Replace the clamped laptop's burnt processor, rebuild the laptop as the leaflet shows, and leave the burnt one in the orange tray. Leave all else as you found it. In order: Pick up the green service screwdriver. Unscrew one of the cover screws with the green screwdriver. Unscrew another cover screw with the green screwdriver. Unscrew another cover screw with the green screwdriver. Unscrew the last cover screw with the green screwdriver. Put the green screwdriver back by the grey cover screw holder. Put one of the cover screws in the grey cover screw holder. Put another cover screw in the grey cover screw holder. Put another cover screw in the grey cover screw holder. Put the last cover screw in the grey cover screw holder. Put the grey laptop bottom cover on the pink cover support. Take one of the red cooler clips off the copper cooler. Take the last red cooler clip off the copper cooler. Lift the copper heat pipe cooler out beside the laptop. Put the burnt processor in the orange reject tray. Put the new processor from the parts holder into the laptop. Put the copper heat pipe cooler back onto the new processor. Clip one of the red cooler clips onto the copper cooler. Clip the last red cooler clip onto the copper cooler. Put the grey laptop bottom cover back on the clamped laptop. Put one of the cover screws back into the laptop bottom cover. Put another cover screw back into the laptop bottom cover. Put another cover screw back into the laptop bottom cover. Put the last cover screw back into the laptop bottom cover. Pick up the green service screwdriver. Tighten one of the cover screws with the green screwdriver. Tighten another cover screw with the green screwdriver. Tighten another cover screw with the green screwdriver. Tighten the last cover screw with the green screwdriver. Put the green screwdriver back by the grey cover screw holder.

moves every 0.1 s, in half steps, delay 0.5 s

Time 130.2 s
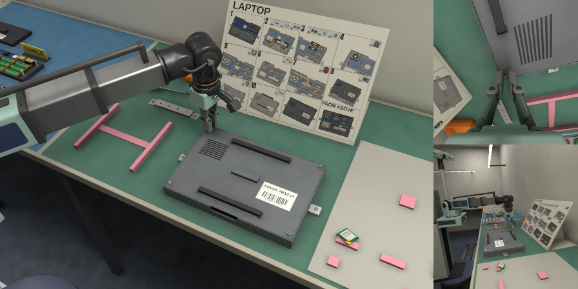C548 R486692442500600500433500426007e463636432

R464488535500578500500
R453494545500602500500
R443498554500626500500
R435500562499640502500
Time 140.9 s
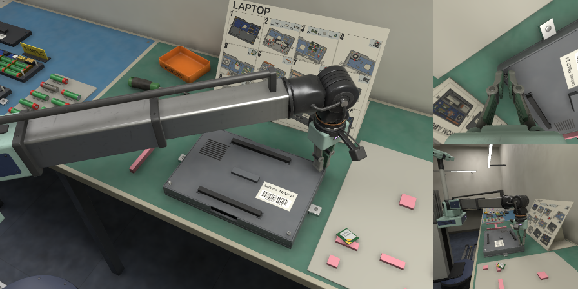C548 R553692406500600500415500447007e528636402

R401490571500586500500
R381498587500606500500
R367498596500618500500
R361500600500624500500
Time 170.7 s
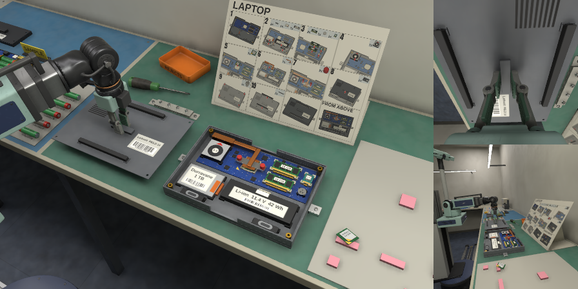C548 R425695447500600500548500588017e406638432

hold
hold
R513476495
R532454490
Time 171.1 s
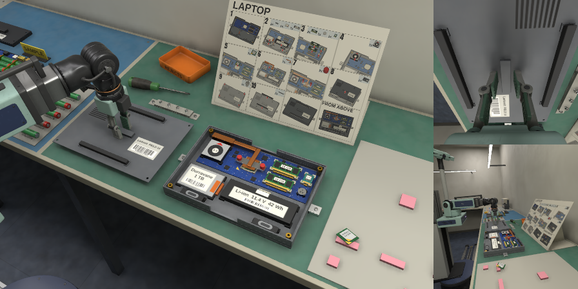C548 R425697447500600500548500588031e405641432

R571450475
R607464462500500500494
R633482452
R646492446
R651496444
R653500445
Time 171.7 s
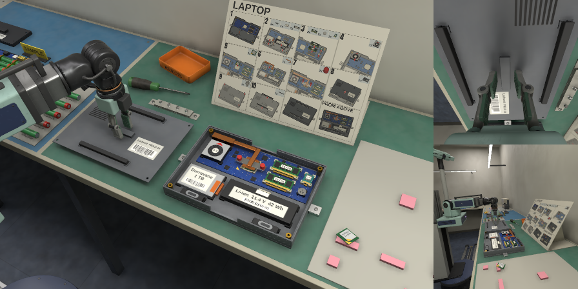C548 R426695446500600500548500588031e406639432

R653500445
R653500445
R653500445
R651500444
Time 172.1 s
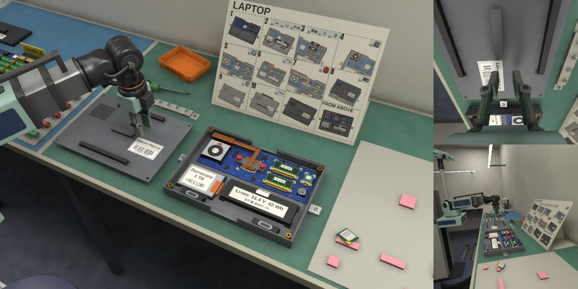C548 R444690440500600500548500588025e423635428

R649500445
R643500447
R623502454
R598502463
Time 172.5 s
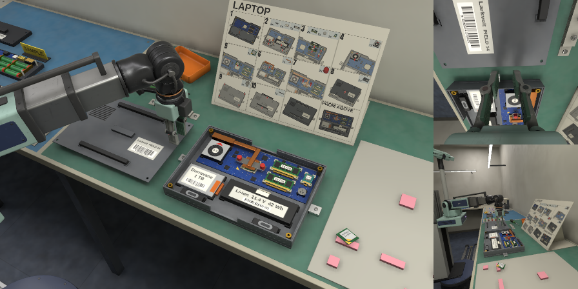C548 R465690433499600500548500588025e445635422

R562502476
hold
hold
hold
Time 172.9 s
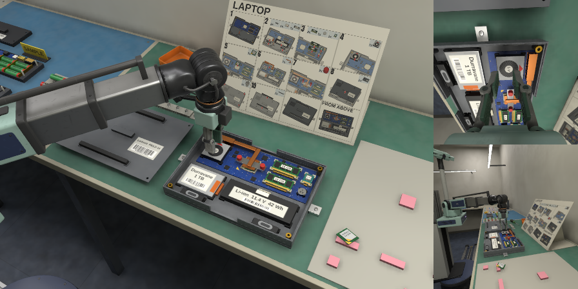C548 R491690423499600500548500588025e468635416

hold
hold
R502516501500500500496
R502530501
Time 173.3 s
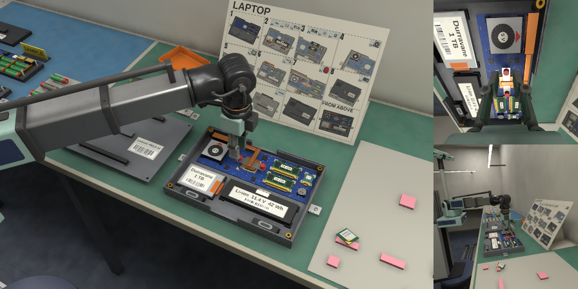C548 R504690419500600500548500588025e480635412

R502536501
R500530500
R500520500
R500512500
hold
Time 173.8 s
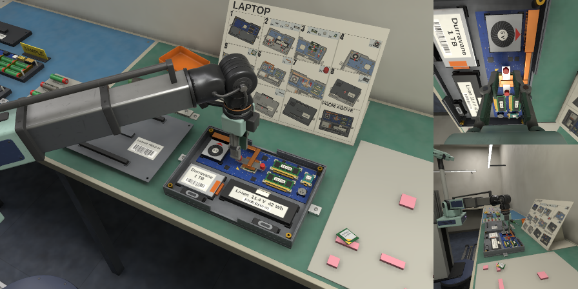C548 R504691418500600500548500588025e480635412

hold
R500500500500502500478
hold
hold
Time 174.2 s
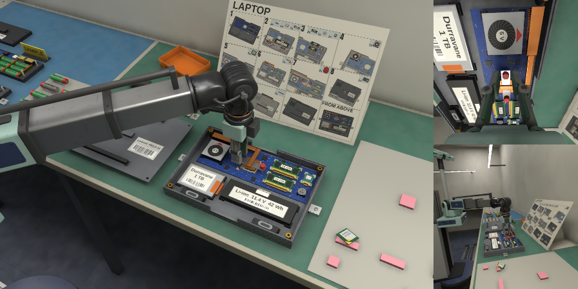C548 R504696418500600500548500588021e480639412

hold
hold
hold
hold
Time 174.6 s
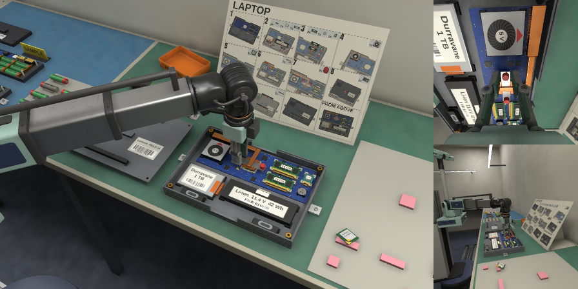C548 R504696418500600500548500588021e480640412

hold
R500488500
R502474501
R510458502
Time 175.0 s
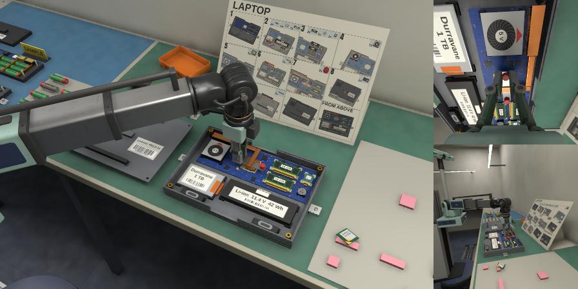C548 R504696418500600500548500588012e480640412

R526450505
R570466510
R612480517
R648492521
R666502524
R661512524
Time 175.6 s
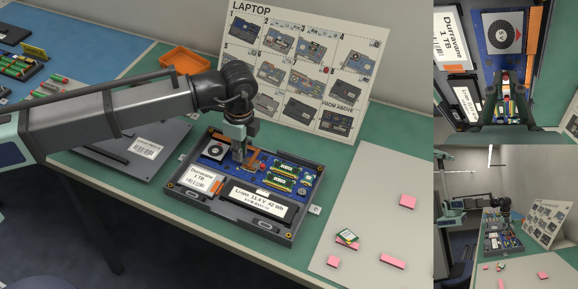C548 R505693418500600500548500588012e481638412

R645526522
R604544515
R562560508
R526560505
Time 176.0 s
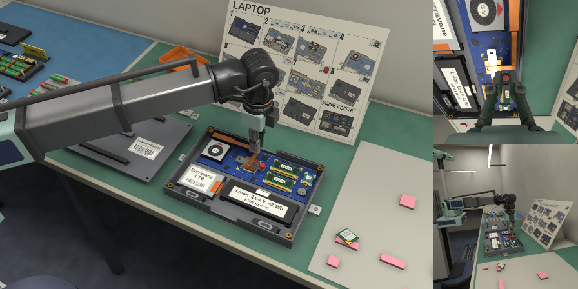C548 R518689420500600500548500588012e494634414

R510554502
R504536502
R500520500500498500512
hold
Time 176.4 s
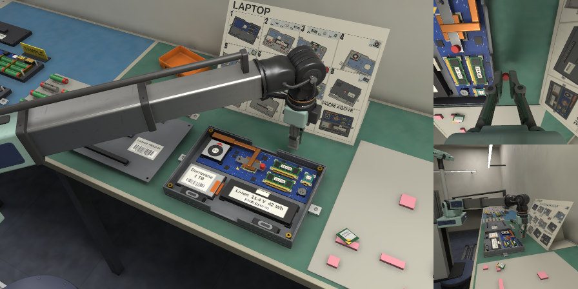C548 R542692424499600500548500588012e518636418

hold
R500502500500500500500
hold
hold
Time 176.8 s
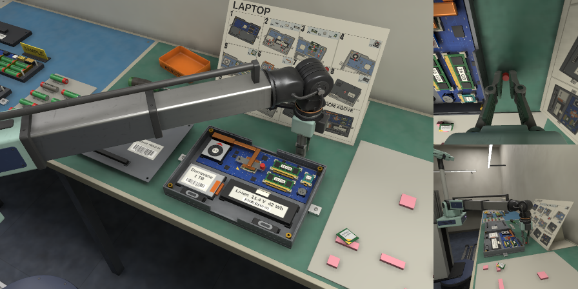C548 R545701424500600500548500588012e521644419

hold
hold
R496468498
R485440494500500500497
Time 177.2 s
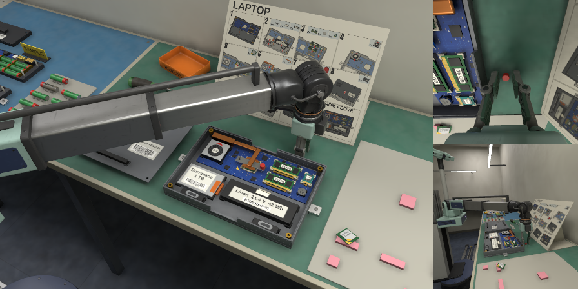C548 R545702424500600500548500588024e521645419

R452426475
R416434456
R384456441
R372480433
R386508441
R413528455
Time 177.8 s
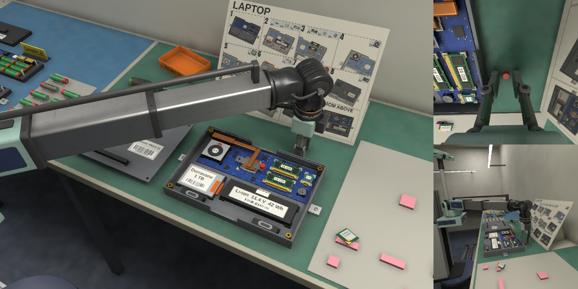C548 R545699424500600500548500588024e520642418

R448536474
R475532487
R491522496
R498514499500500500479
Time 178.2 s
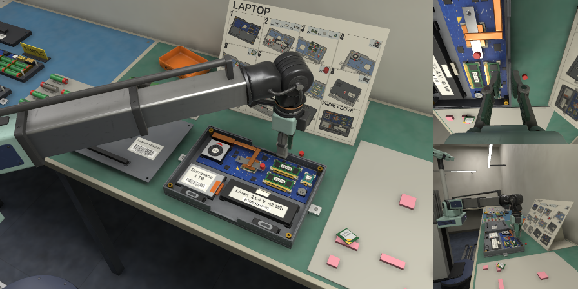C548 R530690417500600500548500588021e505635411

hold
R500502500
hold
hold
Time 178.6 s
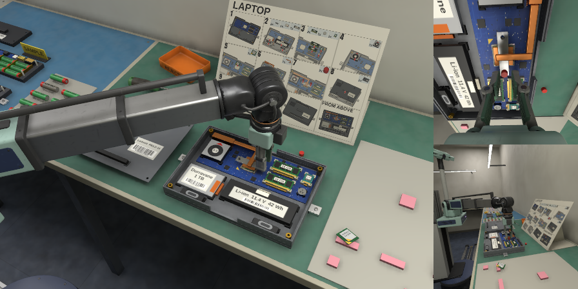C548 R519695411500600500548500588021e494638406

hold
hold
hold
R500488500
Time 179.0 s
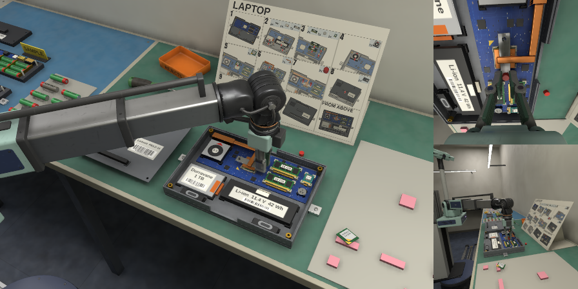C548 R518696411500600500548500588012e494640406

R502474501
R506460502
R519446506
R557462515
R598480524
R634492532
R649502537
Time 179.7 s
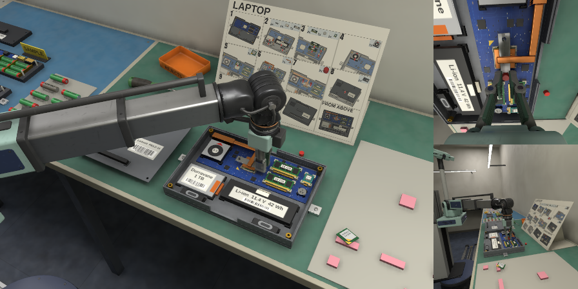C548 R518696411499600500548500588011e494640406

R647516538
R628530532
R590546523
R551558513
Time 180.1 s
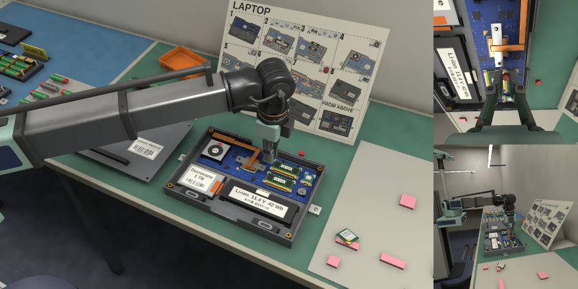C548 R525689412500600500548500588011e501634407

R521558507
R506552502
R502534501
R500518500500500500512
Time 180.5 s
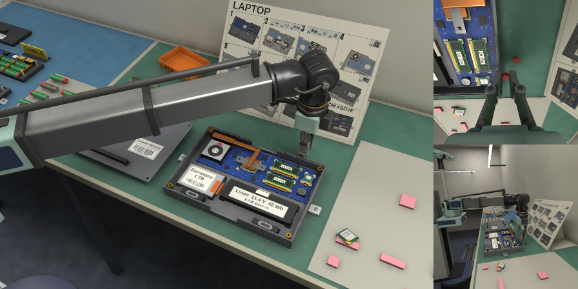C548 R547691418499600500548500588011e523635413

hold
hold
hold
hold
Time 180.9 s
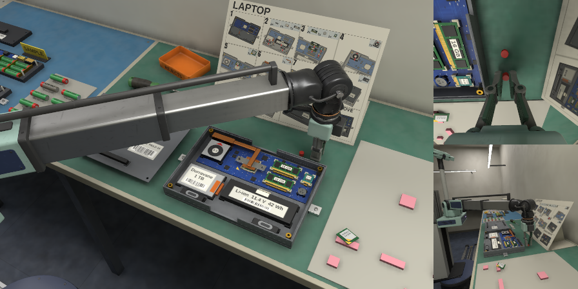C548 R554699420500600500548500588011e529643415

hold
R496472500500496500500
R491446501500490500500
R480432500500478500500
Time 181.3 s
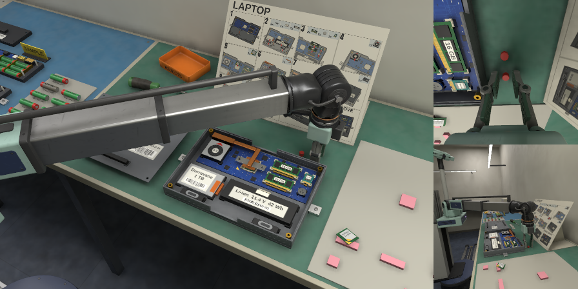C548 R554702420500600500548500588024e529645415

R470438500500466500500
R461456499500456500500
R457472499500452500497
R452484500500444500500
R444492500500436500500
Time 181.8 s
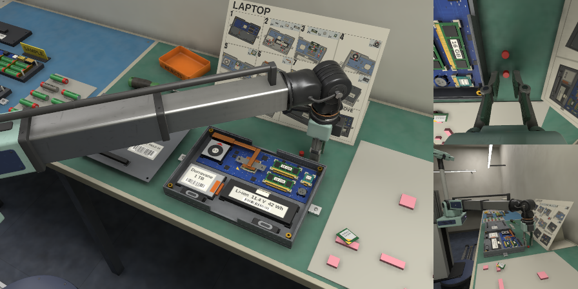C548 R553699420500600500546500589024e529642414

R426496501500416500500
R409498501500396500500
R396500500500382500500
R393500501500378500500
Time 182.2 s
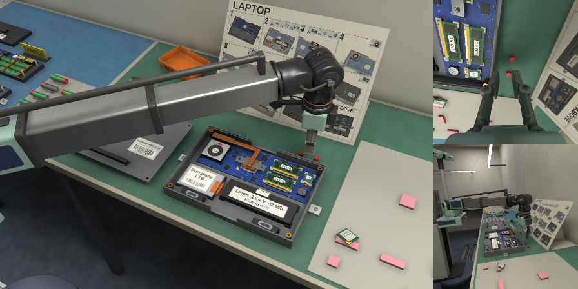C548 R548691420500600500528500596024e524635414

R406502502500392500500
R421502502500410500500
R439502501500428500500
R450506501500440500500
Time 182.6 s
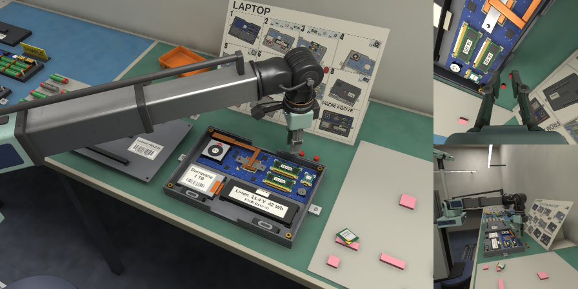C548 R536690420500600500479500598021e513634414

R459520500500452500500
R468534499500464500500
R481538499500478500500
R491534501500488500500
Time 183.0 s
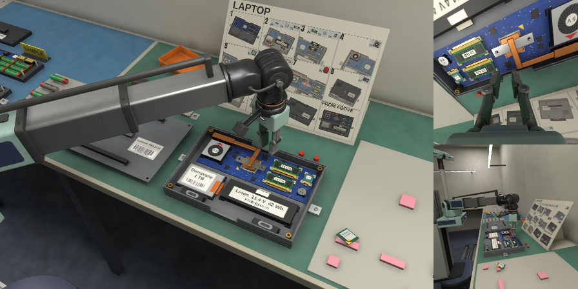C548 R521690420500600500430500571021e498634414

R497522501
R498514499500498500479
hold
hold
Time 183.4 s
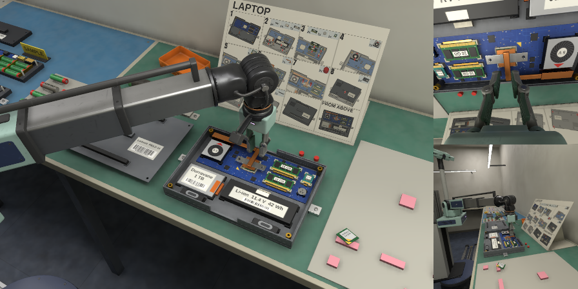C548 R515693420500600500414500551021e491636414

R500500500
hold
hold
hold
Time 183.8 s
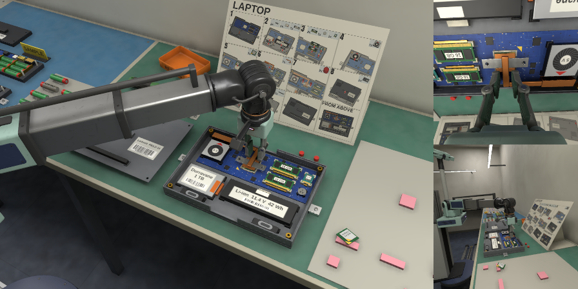C548 R514696420500600500412500548021e490640414

hold
R500488500
R500476500
R500456500
R503444503
R519450521501500503500
R541466543502500505500
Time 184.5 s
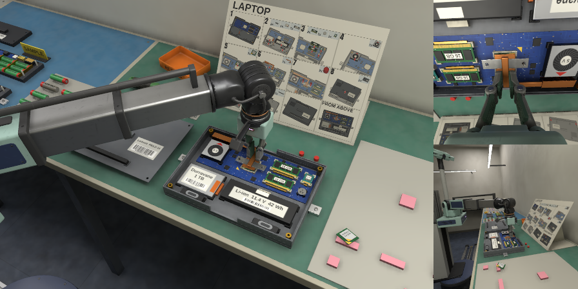C548 R514697420500600500412500548011e490640414

R565486568503500508500
R581502586504500510500
R576522582505500509500
R563542567
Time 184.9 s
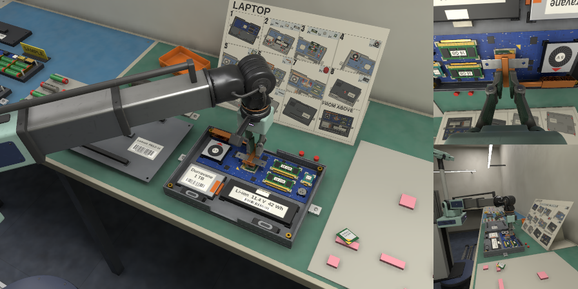C548 R514691420501600500412500548011e490636414

R539556540503500503500
R519560521
R508554508
R501544503
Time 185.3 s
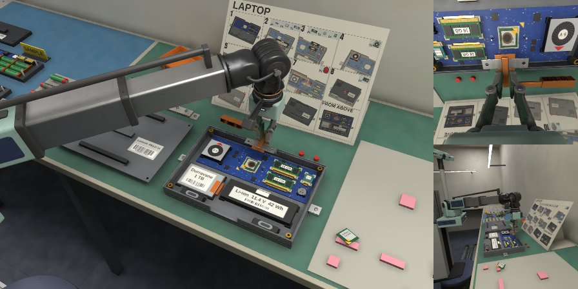C548 R521687427498600501412498548011e500632421

R500528500
R500514500500500500511
hold
hold
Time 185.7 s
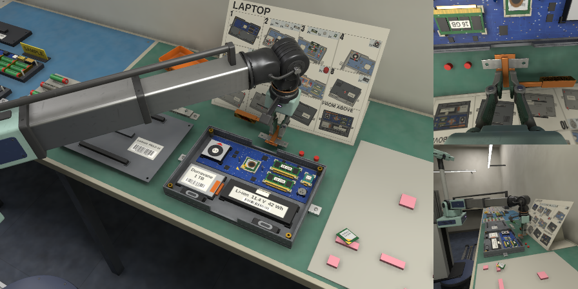C548 R530695437494600503412494548011e509639428

R500502500
hold
hold
R497472497498492499500
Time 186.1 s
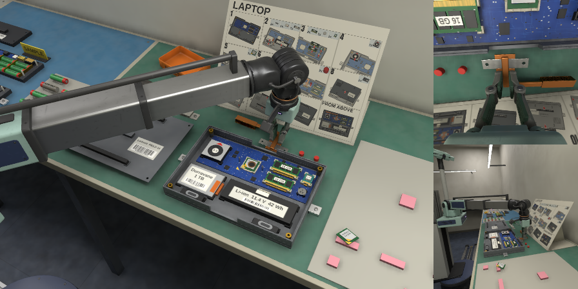C548 R530700437494600503412494548013e510644428

R492448492496484498500
R486436486493472497500
R482446480489462495500
R481464477487456495500
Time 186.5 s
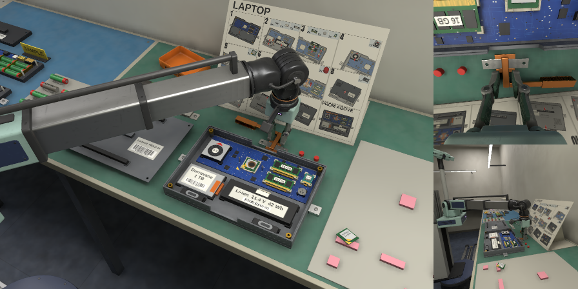C548 R530701437494600503412494548022e510644428

R479478474485452494508
R477486471483446493500
R475492466482436490500
R467496456477416488500
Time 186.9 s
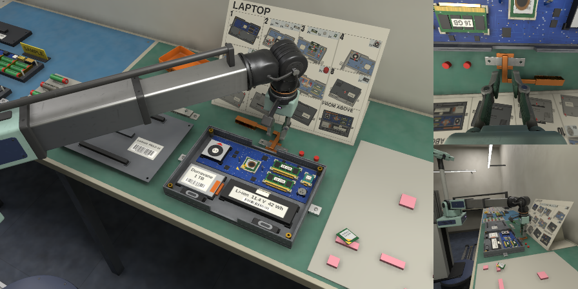C548 R529694436495600500408495540022e509639428

R458498445471396486500
R451498436466380483500
R449498435462372482500
R453498441465382485500
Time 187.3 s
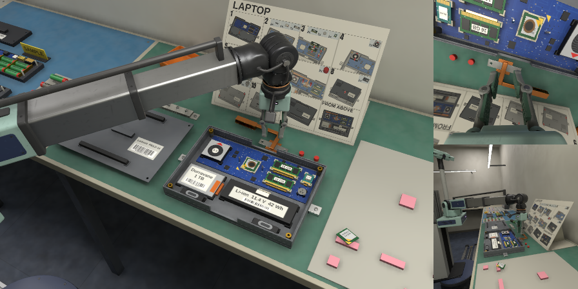C548 R526690432500600492401501514030e503635429

R460498451469400487500
R471502462476422490500
R477508471482442492500
R485508483489464495500
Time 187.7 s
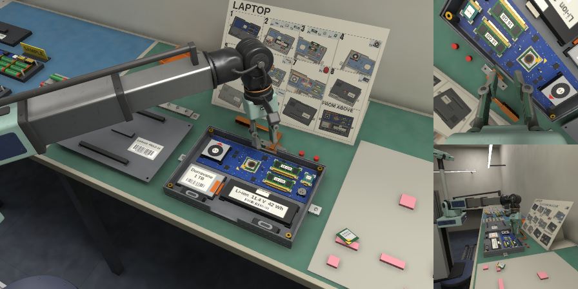C548 R520690423515597481408507460030e490635427

hold
hold
hold
R501500498500498500500
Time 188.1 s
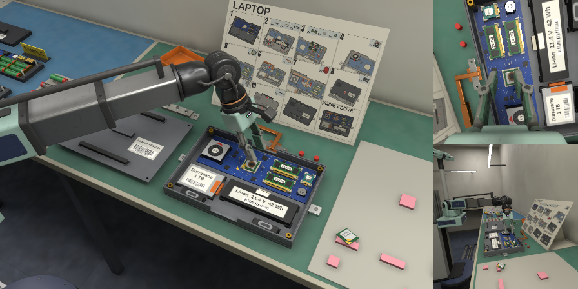C548 R514690416533592479442502419030e472638421

hold
R500500500
hold
hold
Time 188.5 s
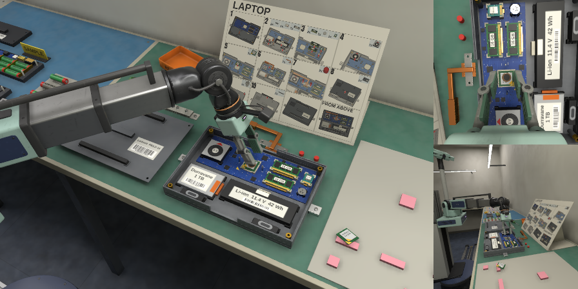C548 R512691414537591480452500412030e468640418

hold
R498520499
R498536499
R500544500
R500536500
R500522500
R500512500
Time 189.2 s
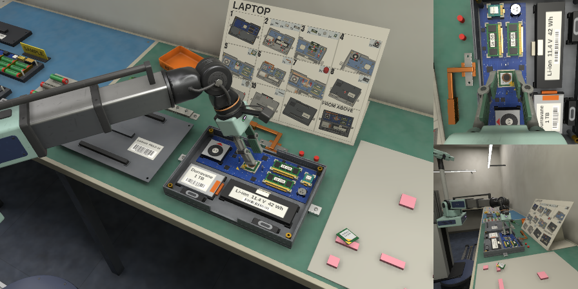C548 R512691414537591480452500412030e468640418

R500506500
hold
R500502500500500500491
hold
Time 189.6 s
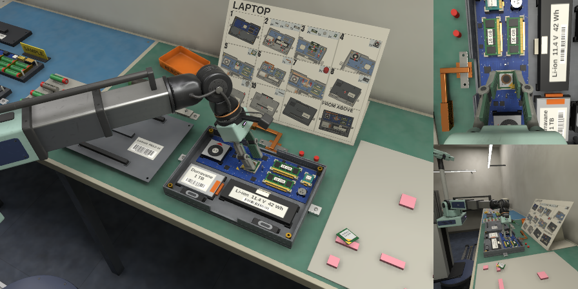C548 R512696414537591480452500412030e467644418

hold
hold
hold
hold
R500490500
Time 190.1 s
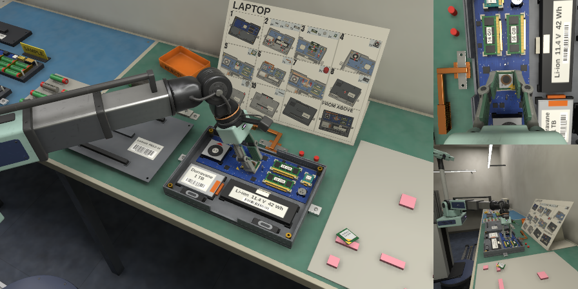C548 R512697414537591480452500412030e467645418

R498474504
R483452521
R460440544
R429450577
R405470603
R391488621
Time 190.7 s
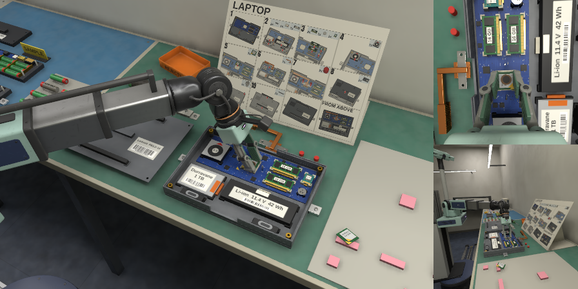C548 R512697414537591480452500412026e467645418

R383496629
R382498633
R382500633
R383500635
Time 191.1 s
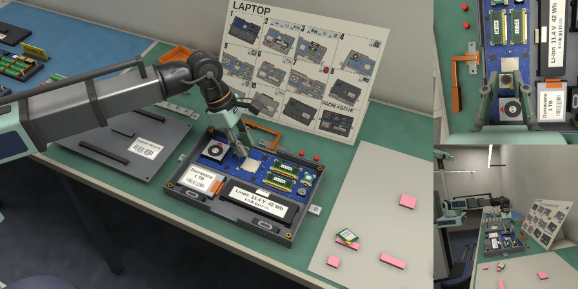C548 R506689421537591480452500412026e463639422

R388500638
R399500644
R411500651
R428502661
